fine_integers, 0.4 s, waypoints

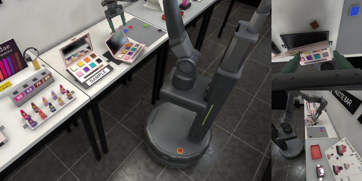R 539 -36 995, -35 9 -93, -23 -97 -1, 90. Camera -49 921 1708, 28 -58 -77, -89 -45 1
53904,-3649,99475,-30177,3562,5622,9023

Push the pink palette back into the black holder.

53468,-4052,98570,-30101,4283,5621,5015
